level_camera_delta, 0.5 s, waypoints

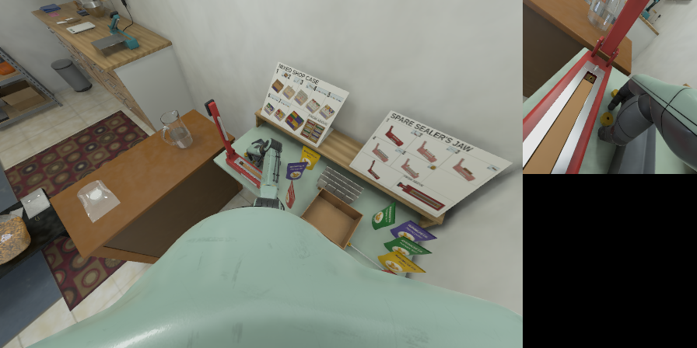R -41 875 612, 0 100 0, -67 0 74, 26, tips 19 24 149, 20 87 150, 8 52 88, -13 48 79. Camera 1644, 0 86 51, 100 0 0

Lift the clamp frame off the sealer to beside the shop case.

R500475499500500500499t500500500i500501500m500500500r500500501
